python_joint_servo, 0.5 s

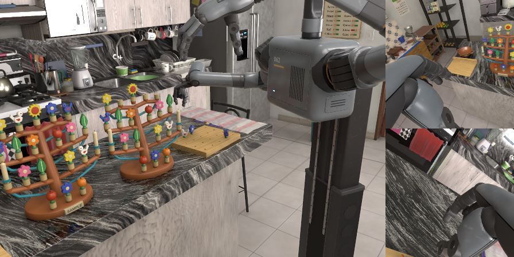R joints -36 45 39 101 29 -63 49, 253 -761 219, 5 -5 -100, 34 -94 7, 17, tips 17 23 124, 26 70 125, 6 44 75, -13 40 66. L joints 78 100 -40 106 119 -73 27, 531 277 641, -2 -34 -94, -96 26 -7, 96, tips 17 13 122, 29 -106 123, 6 -107 125, -18 -107 121. Torso joints 885. Base. Camera 836 969 743, -33 -88 -35, -93 36 -3
right.servo_j([-0.636, 0.782, 0.686, 1.759, 0.502, -1.094, 0.854])
right.gripper.move(0.017)
right.move_thumb(0.017, 0.023, 0.124)
right.move_index(0.026, 0.070, 0.125)
right.move_middle(0.006, 0.044, 0.075)
right.move_ring(-0.013, 0.040, 0.066)
left.servo_j([1.363, 1.744, -0.695, 1.852, 2.082, -1.280, 0.471])
left.gripper.move(0.096)
left.move_thumb(0.017, 0.013, 0.122)
left.move_index(0.029, -0.106, 0.123)
left.move_middle(0.006, -0.107, 0.125)
left.move_ring(-0.018, -0.107, 0.121)
torso.move(0.885)
base.move(0.000, 0.000, 0.000)

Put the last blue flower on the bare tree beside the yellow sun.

right.servo_j([-0.683, 0.660, 0.625, 1.621, 0.496, -0.819, 0.724])
right.gripper.move(0.018)
right.move_thumb(0.016, 0.023, 0.124)
right.move_ring(-0.013, 0.040, 0.067)
left.servo_j([1.365, 1.741, -0.695, 1.849, 2.080, -1.284, 0.471])
torso.move(0.884)
